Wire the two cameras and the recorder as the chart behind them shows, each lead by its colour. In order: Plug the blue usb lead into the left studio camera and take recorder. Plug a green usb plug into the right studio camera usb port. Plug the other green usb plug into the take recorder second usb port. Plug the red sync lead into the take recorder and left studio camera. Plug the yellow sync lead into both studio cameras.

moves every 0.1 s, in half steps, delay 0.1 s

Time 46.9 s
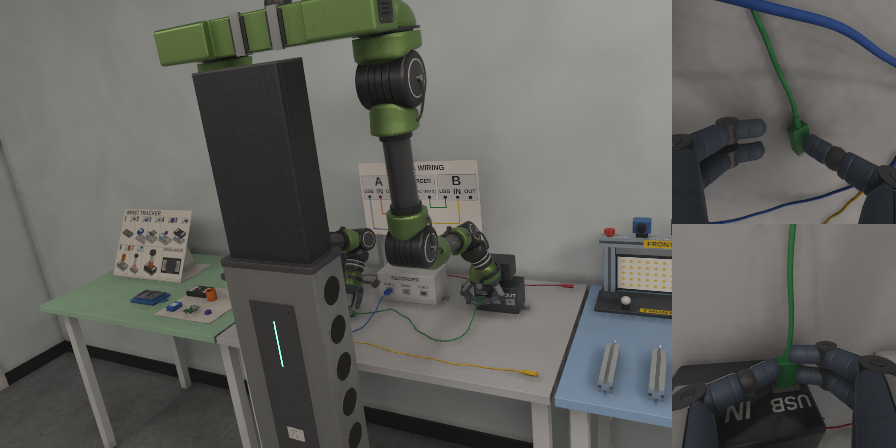C517 R583695639488597523408480533008t500489626i512512629m488516632e530613562 L486700667483598511470505405032t500525629i512476631m488476630e442612623

L498492488496480498500
L499494480496484500500
L499496472
L501498468
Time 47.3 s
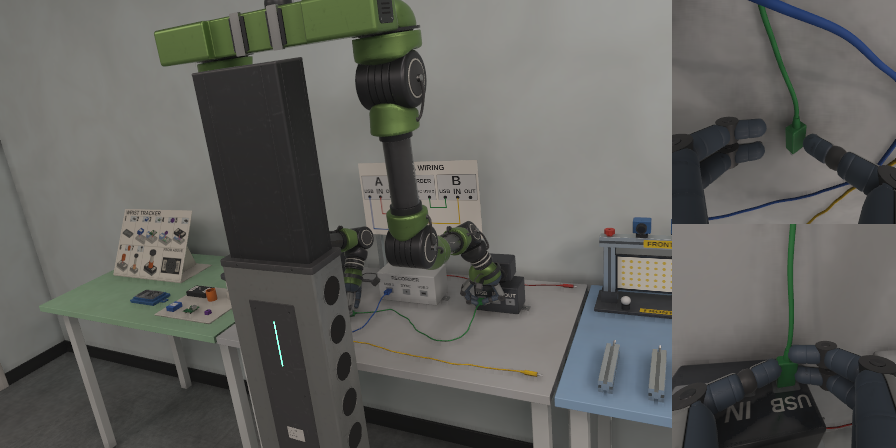C517 R583695639488597523408480533008t500489626i512512629m488516632e530613562 L486699665482598507479503402033t500526630i512476631m488476630e441612623

L499500474498498500500
Lt500499499
hold
hold
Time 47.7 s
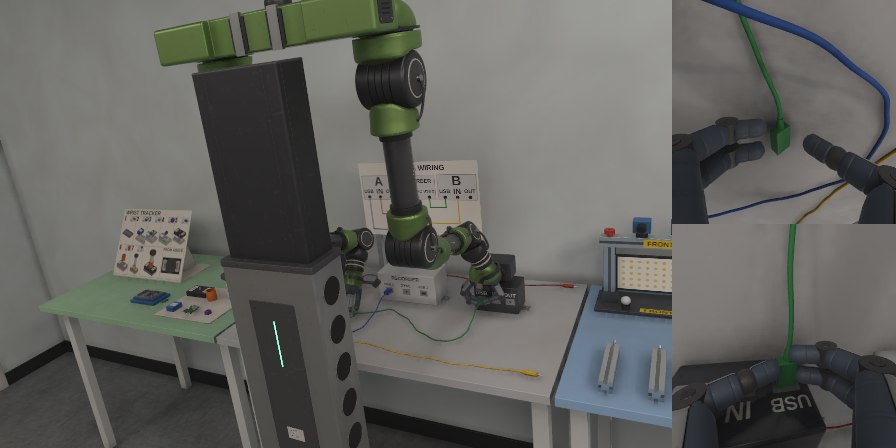C517 R583695639488596523408480533008t500489626i512512629m488516632e530613562 L486700662482598506480502402032t500525629i512476631m488476630e440612622

hold
hold
hold
hold
